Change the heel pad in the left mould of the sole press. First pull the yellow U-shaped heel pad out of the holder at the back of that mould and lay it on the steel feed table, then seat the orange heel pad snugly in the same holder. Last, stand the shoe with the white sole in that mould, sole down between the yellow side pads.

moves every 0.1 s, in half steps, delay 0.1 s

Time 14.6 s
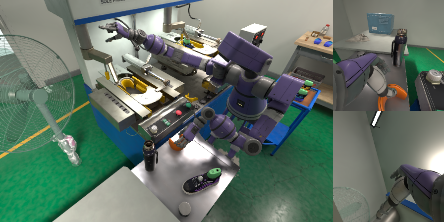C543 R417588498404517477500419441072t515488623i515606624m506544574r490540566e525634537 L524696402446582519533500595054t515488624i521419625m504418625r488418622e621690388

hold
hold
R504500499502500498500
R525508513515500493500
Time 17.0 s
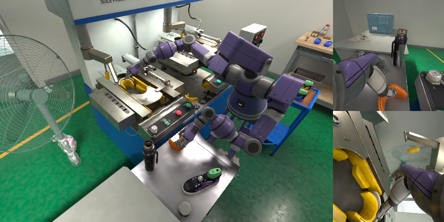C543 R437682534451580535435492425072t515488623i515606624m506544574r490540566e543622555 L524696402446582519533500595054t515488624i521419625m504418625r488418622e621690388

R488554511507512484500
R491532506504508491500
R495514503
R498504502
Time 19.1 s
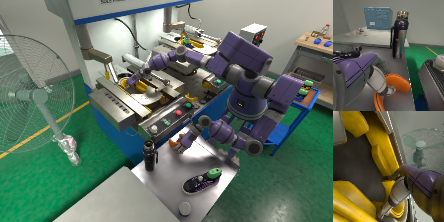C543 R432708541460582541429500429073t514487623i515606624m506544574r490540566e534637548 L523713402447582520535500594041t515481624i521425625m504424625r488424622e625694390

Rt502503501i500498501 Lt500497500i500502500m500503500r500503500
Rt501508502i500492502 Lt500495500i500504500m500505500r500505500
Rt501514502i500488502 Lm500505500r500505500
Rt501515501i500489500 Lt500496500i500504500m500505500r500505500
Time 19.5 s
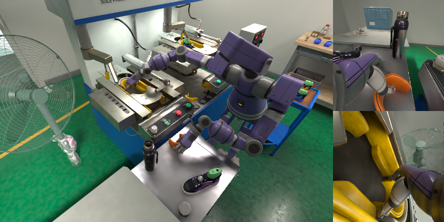C543 R432708541460582540429500429064t515492624i515599626m506544574r490540566e534637548 L523713402447582520535500594035t515478624i521428625m504428625r488428622e625694390

Rt500507501i500505499 Lt500497500i500504500m500505500r500505500
Rt500514502i500489502m500500498r500500498 Lt500497501m500505500r500505500
Rt500530501i501468502m500500497r500500497 Lt500497500i500504500m500505500r500505500
Rt502544497i502455499m500500497r500500497 Lt500496500m500505500r500505500
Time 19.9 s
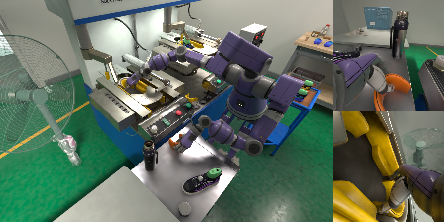C543 R432708541460582540429500429056t515500625i515597626m506544573r490540565e534636548 L523713402447582520535500594026t515474625i521432625m504434625r488434622e625694390

Rt502544496m500500497r500500497 Lt500495500i500504501m500505500r500505500
Rt502544495m500500497r500500497 Li500504500m500505500r500505500
Ri502459497m500500497r500500497 Lt500496500i500505500m500505500r500505500
Rm500500497r500500497 Lt500495500i500506500m500506500r500505500
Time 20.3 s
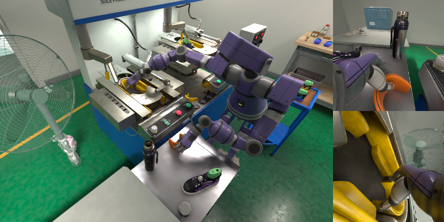C543 R432707541460582541429500429047t515506626i515592627m506544569r490540561e534636548 L523713402447582520535500594016t515470625i521437625m504441626r488440622e625694390

Rt503538494i503461496m500500497r500501497 Lt500500499m500501499r500505500
Li500506500m500500499r500505500
Rt503537493i503462495m500500497r500501498 Lt501490497i500504498m500505498r500504500
Lt502474492i499512495m500509497
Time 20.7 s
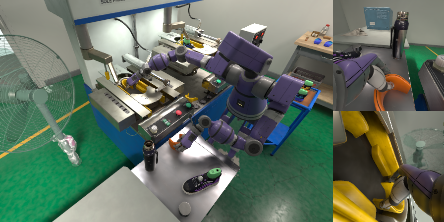C543 R432708541459582541429500429041t515509626i515587628m506544566r490541558e534637548 L523713402447582520535500594013t515470624i521442626m504441625r488446622e625694390

Lt505461483i499519491m501513495
Rt503536492i503464493m500501498r500501499 Lt505458478i499522489m501514493r501507497
Lt505460479i498523489r501508496
Lt504461479
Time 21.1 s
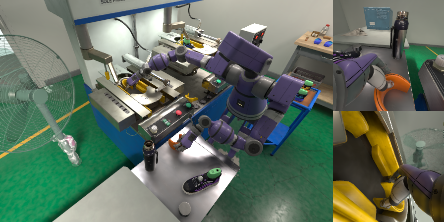C543 R432708541459582540429500429039t515511626i515585628m506545563r490542556e534637548 L523713402447582520535500594008t516465624i520442625m504443626r487448622e625694390

Lr501505498
hold
hold
Lt503463480r500503499
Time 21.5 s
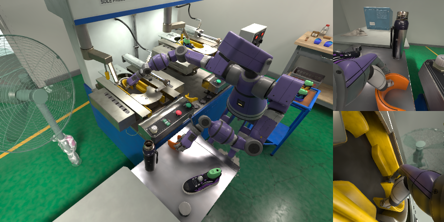C543 R432708541460582541429500429038t515512626i515585627m506545562r490543556e534637548 L523713402447582520535500594006t516464624i520442625m504444625r488450621e625695390

L500496500
R506494492 L502480498
R515488486 L503462495500502500500t503464481i499523489r501501499
R519478483 L506462490500510502500
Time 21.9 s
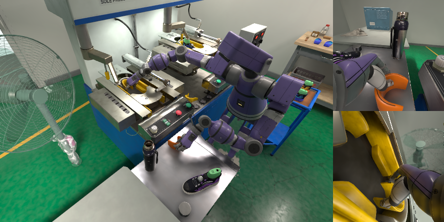C543 R433707541460582541429500429038t515512626i515585627m506545562r490543556e535635549 L523710402447582520535500594005t516464623i520443625m504445625r487450621e625694389

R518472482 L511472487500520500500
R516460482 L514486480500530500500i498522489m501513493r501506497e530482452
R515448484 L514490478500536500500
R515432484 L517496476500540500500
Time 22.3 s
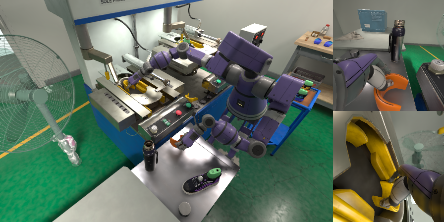C543 R436701537460582540429500429038t516512626i516585627m506545562r490543556e538629552 L525706399450582528549500587004t516464623i521444625m503445625r488450621e630690381

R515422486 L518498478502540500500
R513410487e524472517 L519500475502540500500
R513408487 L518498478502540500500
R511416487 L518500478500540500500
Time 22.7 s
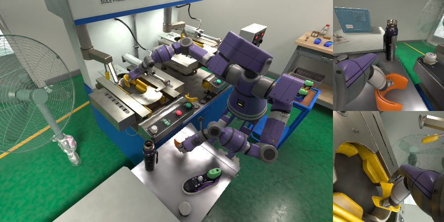C543 R439684534459582540429500429038t516512626i516585627m506545562r490543556e543622555 L529705395460582541572500570004t516464623i520443625m503446625r488451621e637686372

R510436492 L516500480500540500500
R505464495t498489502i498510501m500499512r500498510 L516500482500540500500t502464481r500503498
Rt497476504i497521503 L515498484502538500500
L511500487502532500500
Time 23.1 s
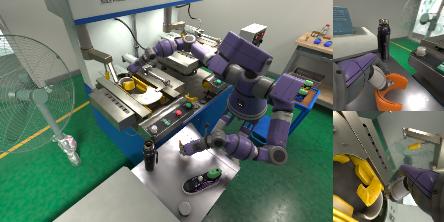C543 R441672533459582540429500429005t516533623i517563624m506543569r490541562e545620556 L533705392473582550588500547004t516464623i520444625m503446625r488451620e641680366

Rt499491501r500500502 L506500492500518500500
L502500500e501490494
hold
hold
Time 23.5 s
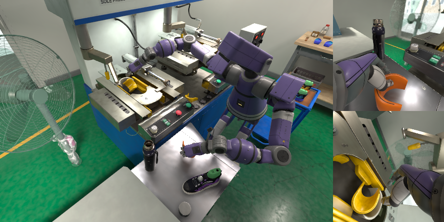C543 R441673533459582540429500429026t515519624i515575625m506544574r490540566e545620556 L534705391479582553593500536004t516464623i520444625m503446625r487450620e641678365

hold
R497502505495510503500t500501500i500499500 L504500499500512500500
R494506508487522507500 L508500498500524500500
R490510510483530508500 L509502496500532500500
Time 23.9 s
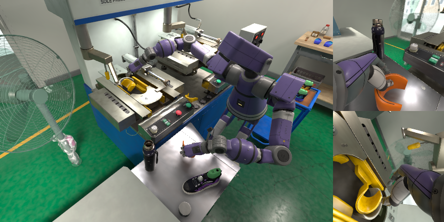C543 R440673533460582540426497433025t515519625i515574625m506544574r490540566e545620556 L535705391482582554595500531004t516464623i520444625m503446625r487450620e641677364

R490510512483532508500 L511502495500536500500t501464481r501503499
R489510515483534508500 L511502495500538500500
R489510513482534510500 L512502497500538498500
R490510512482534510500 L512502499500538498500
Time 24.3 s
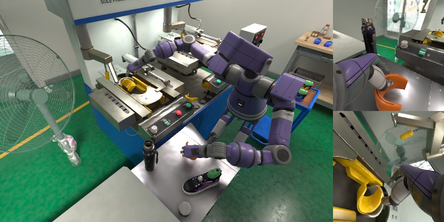C543 R438675536465585539413485453025t515520625i515574625m506544574r490540566e544621556 L538706390496582557600500506004t515464623i520444625m503445625r488450621e637675364

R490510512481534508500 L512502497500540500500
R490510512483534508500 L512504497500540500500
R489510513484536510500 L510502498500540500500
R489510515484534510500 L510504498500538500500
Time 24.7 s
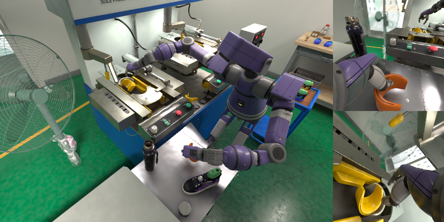C543 R436677538469588536406475478025t515520625i515574625m506544574r490540566e542625555 L541707390512582556598500478004t515464623i520444625m503445625r488450621e630673366

R491510514481534508500 L510506500500538500500
R491510514481534508500 L508506500500538498500
R490510512484534510500 L506506501500536498500
R490510512484534510500 L506508501500528500500
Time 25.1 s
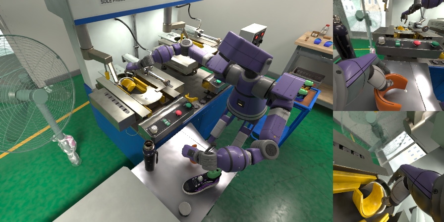C543 R435680541471591531405468505025t515520625i515574625m506544574r490540566e539628553 L543708389527582551588500453004t515464623i520444625m503445625r488450621e620669370

R492510510481534508500 L508514500500518500500
R494508510481534508500 L508520498
R494510510484534510500 L506522499498504498500
R494512510484534510500 L502518500t501465482m502513493
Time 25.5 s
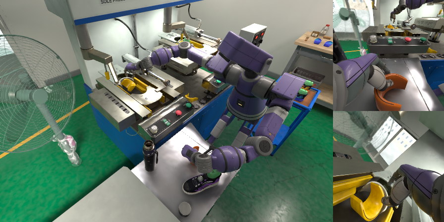C543 R433682543473593526412465532025t515520625i515574625m506544574r490540566e536631551 L545711389532582548582500443004t515464623i520444625m503445625r488450621e617669372

R494514510483534508500 L500506500
R494516510483532508500
R494518508483532508500
R497516505487526507500
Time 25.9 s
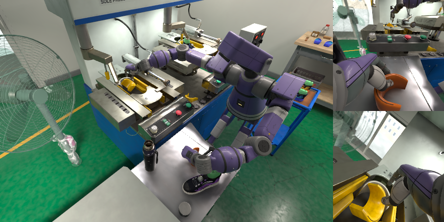C543 R432685545473594521425465556025t515520625i515574625m506544574r490540566e533635547 L545713389533582547582500443004t515464623i520444625m505445625r488450621e617669372

R498510502491518506500
R500506502495510503500
R500504502498506500500
hold
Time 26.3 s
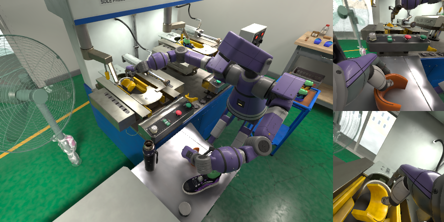C543 R431687545472594519433467566025t515520625i515574625m506544574r490540566e532637546 L545713389533582547582500443004t515464623i520444625m505445625r488450621e617669372

R500500500500500500500
R500500500
hold
R498502500500500498500t500498500i500502500 L500500500t500473488i500516492m500510494
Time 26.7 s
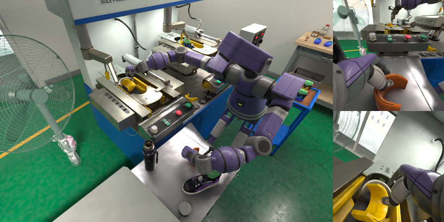C543 R431687545472594519433467567025t515520625i515574625m506544574r490540566e532637546 L545713389533582547582500443004t515464623i520444625m505445625r488450621e617669372

R491502506496502493500 Lt499490497i500506498m500504498r500501500
R480504513491504488500 Lt500501500i499499500m500499500r500499500
R473506518488504482500 Li498498500m501499500r500499500
R470512521485504477500 Lt500501500i499498500m500498500r500498500
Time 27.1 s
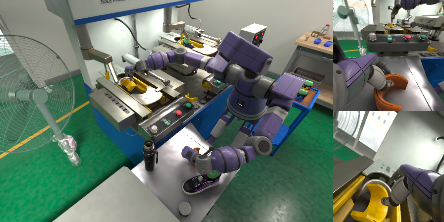C543 R429688547478596515433474569027t515518625i515576625m506544574r490540566e528641541 L545713389533582547582500443008t515466624i521442625m504444625r488449621e617669372

R475524518487506478500 Lt500501500i500498500m500498500r500497500
R482536512490504482500 Lt500504500i500495500m500493500r500493500
R489540507493502487500 Lt499511500i500489500m500488500r500483500
R495538505496502493500 L500496500t499503500i500496500m500496500r500491500
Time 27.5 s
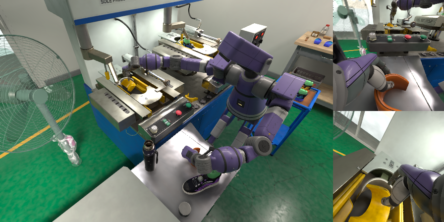C543 R425693550494600506432491573027t515518625i515576625m506544574r490540566e520645525 L545713389533582547582499443016t515470624i520438625m504438625r488443621e617669372

R498534502 L500474500t500504500i501494500m500495500r500491500
R498530502t500504500i500498500 L500450500t500507500i501491500m500492500r500491500e508480482
R498518502t500506500i500496500 L502430498t500513500i500485500m500486500r500485500e509472477
R498508500i500496500 L505424495t500513500i500487500m500486500r500487500e510470479
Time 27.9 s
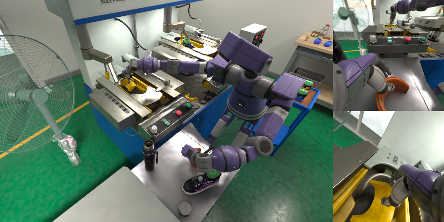C543 R425700550496600505432493573025t515520625i515575625m506544574r490540566e518646518 L545706389533582547582499443035t515478624i521427625m504428625r488428622e619666369

Rt500505500i500496500 L511422483499500504500t500509500i500493500r500491500
R500500500t500505500i500496500 L518428469496500509500
Rt500505500i500496500 L527442457490500519500
Rt500505500i499496500 L533452447484500528500
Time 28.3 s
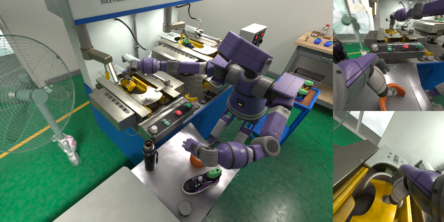C543 R425700550496600505432493573016t515526625i515570625m506544574r490540566e518646517 L548691385529585545582502443057t515489624i521417625m504417625r488417622e624661364

Rt500505500i499496500 L542458433479500533500
Rt500504500i500495500 L545466426479502533500
Rt500505500i500495500 L546468424479502533500
Rt500505500i500497500 L545472426480502531500e572490476
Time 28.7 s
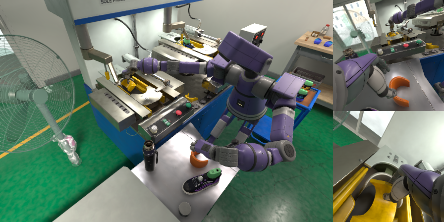C543 R425700550496600505432493573008t515532625i515566626m506544574r490540566e518646518 L556683370508595531580512441057t515489624i521417625m504417625r488416622e639660357

Rt500505500i500501500 L546472424480502531500
R500498500t500504498i501494498 L548470422479502533500
R500488500t502518493i504479493m500500497r500500498 L546472424481502533500
R500476500t504531484i506467485r500500497 L546472424481500533500
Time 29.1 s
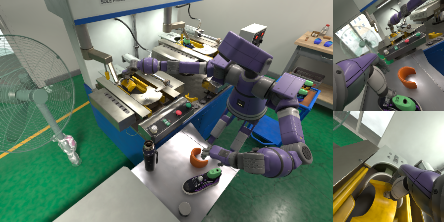C543 R425700550496600505432493573002t515536624i516563625m506544574r490540566e518646518 L564677354486598516575521438057t515489624i521417625m504417625r488416622e653659353

R502460500t505537479i507465481m500500497r500500497 L546472424479500533500
R507446494t505538478m500500497r500500497 L549474425479502533500
R510430492i507466481m500500497r500500497 L548472424479502533500
R512418489m500500497r500500497 L546474424478500532500e548494502
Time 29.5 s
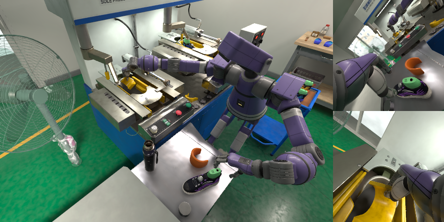C543 R425691549496600506432493573000t515538623i516560624m506544570r490540562e520643526 L573671338462593502569529433057t515489624i521417625m504417625r488416622e665659353

R513412487m500500497r500501497 L545476424478500532500e544494502
R513412487 L546476422479500533500
R511422487t506535480m500500497r500501497 L547478426481502533500
R510434490 L545474426480502531500
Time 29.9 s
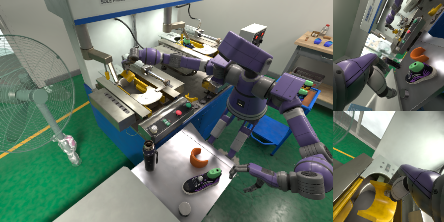C543 R428673547495600506432493573000t515540623i516559624m506544567r490541558e522638530 L582665322442580489561534428057t515489624i521417625m504417625r488416622e673659354

R506460492i507466481m500500497r500501498 L541478429480500529500
L535480437481500527500
L520488463489500517500
L507496486
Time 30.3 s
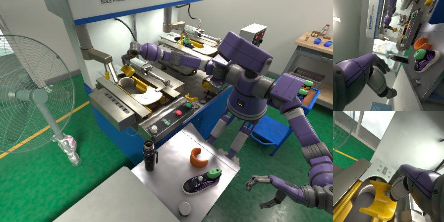C543 R429666546496600505432493573000t515540623i516558624m506544563r490542556e522637530 L590660308427565480553536423057t515489624i521417625m504417625r488416622e673659354

Rt506534481i506468482m500501499r500501500
hold
R501498496 L500500500
R512496471508494498500e513498520
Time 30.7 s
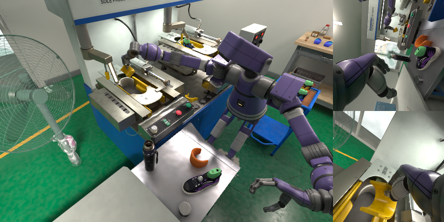C543 R429667546496600506432493573000t515540623i517558624m506545562r490543556e522637530 L590660307426564480553536423057t515489624i521417625m504417625r488416622e673659354

R525494439518486498500
R539494411526480498500
R545494398528476498500t506533482i506469483
R547492389532474497500
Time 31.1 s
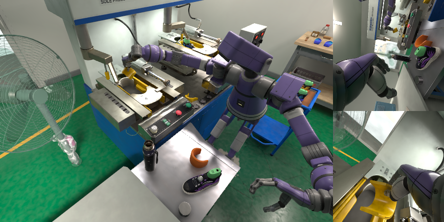C543 R434665533494598519425484564000t515540623i517558624m506545562r490543556e525638536 L590660308426564480553536423057t515489624i521417625m504417625r488416622e673659354

R547492391532476497500
R547492391533476499500
R546492395533476499500
R545494400532476497500
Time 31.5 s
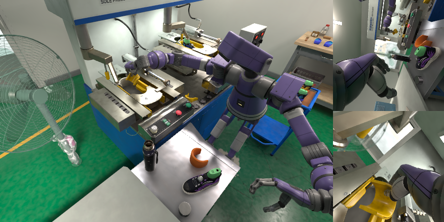C543 R444664512489591540416471545000t516540623i516558624m506545562r490543556e524640533 L590660307426564480553536423057t515489624i521417625m504417625r488416622e673659354

R545494400532476497500
R547494399530474497500e480506457
R548494403528472498500
R553492398522468499500
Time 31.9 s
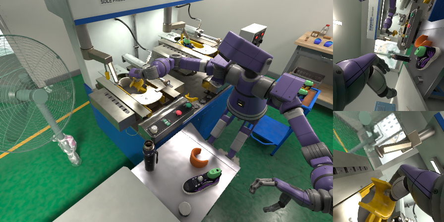C543 R453662492482581556409464522000t517540623i516558624m506545562r490543556e520642525 L590660307426564480553536423057t515489624i521417625m504417625r488416622e673659354

R554492396516466500500
R556492393515464501500e484492458
R557492397515464501500e484468458
R558492401515462501500e486460458
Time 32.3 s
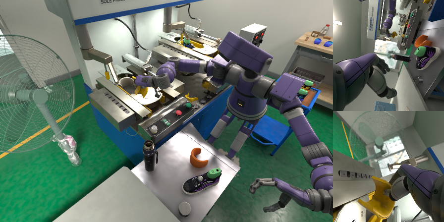C543 R464661471466573560408462494000t518540623i516558624m506545562r490543556e517640517 L590660307426564480553536423057t515489624i521417625m504417625r488416622e673659354

R557492405515462501500e488470458
R555496408515462501500t502532482e489484453
R555498408515464501500e490494447
R556500410515462501500e492498448
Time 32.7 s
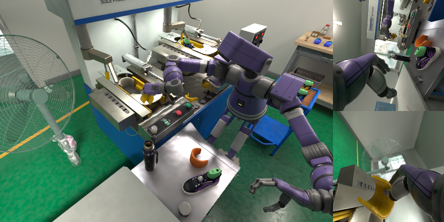C543 R475659452449566556414463465000t519540623i516558624m506545562r490543556e515636507 L590660307426564480553536423057t515489624i521417625m504417625r488416622e673659354

R554502414515462501500e495500450
R551506419513462501500e496500456
R552512421512462499500e498502455
R553518418514462499500t501532482e498502455
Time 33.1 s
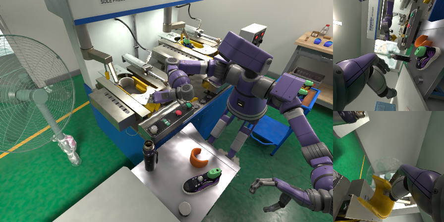C543 R486660434435560546427467440000t519540623i516558624m506545562r490543556e514636497 L590660307426564480553536423057t515489624i521417625m504417625r488416622e673659354

R555522416514464499500e499504451
R557532415512466497500e503508442
R559540415511464495500e506510443
R559548417513464493500
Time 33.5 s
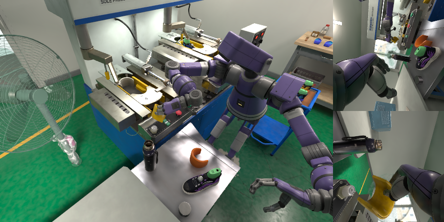C543 R497665416425557534445474421000t518540623i516558624m506545562r490543556e515638485 L590660307426564480553536423057t515489624i521417625m504417625r488416622e673659354

R558554419513464493500
R558560421513464493500
R557566424513464493500t500532482e514524452
R552566431511464493500e514520460
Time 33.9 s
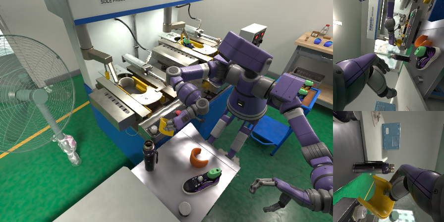C543 R509677399421558520466485407000t518540623i516558624m506545562r490543556e517643475 L590660307426564480553536423057t515489624i521417625m504417625r488416622e673659354

R548568438511464495500e511520469
R538562450509470496500
R530566460509474496500
R519566473505482497500
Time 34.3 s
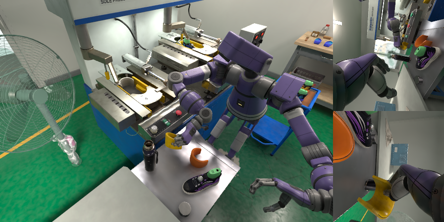C543 R518690386420559506487493401000t518540623i516558624m506545562r490543556e520647468 L590660307426564480553536423057t515489624i521417625m504417625r488416622e673659354

R511572485503486497500
R505570495503488497500t500532482i507468482e506528501
R502568500503488497500e505524505
R500552500e503520505
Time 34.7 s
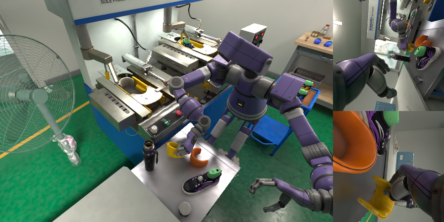C543 R520705383420561500497497400000t518540623i516558624m506545562r490543556e521654468 L590660307426564480553536423057t515489624i521417625m504417625r488416622e673659354

R500538502502496500500e503518503
R500526500e504512499
R500522500e504510499
R498514500
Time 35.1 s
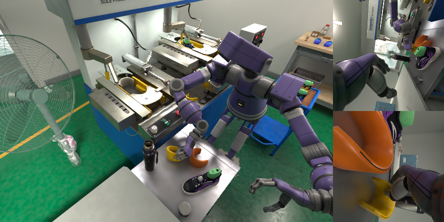C543 R521712383421561499500498400000t516540623i516559624m506545562r490543556e522657468 L590660307426564480553536423057t515489624i521417625m504417625r488416622e673659354

hold
hold
hold
R500502500
R500504500t502524489i505475488
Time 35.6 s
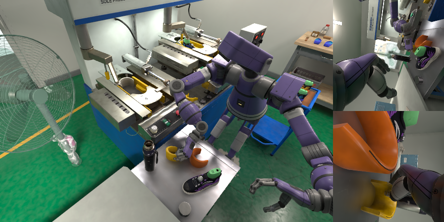C543 R520714383421561499500498400000t514540623i516559624m506545562r490543556e522657468 L590660307426564480553536423057t515489624i521417625m504417625r488416622e673659354

Rt501508497i502491497
Rt500499500i500501500
Rt500499500i500501500
Rt500499500i500501500
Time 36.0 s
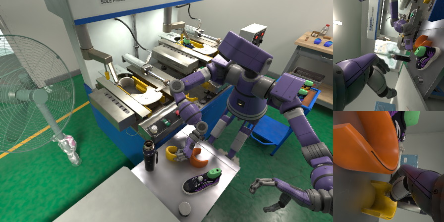C543 R520714383421561499500498400000t514538623i516561625m506545562r490543556e522657468 L590660307426564480553536423057t515489624i521417625m504417625r488416622e673659354

Rt500498500i500501500
Rt500493500i499505500m500500502r500499501
Rt500483500i499513500r500498505
Rt500484501i499515500m500499507r500499505
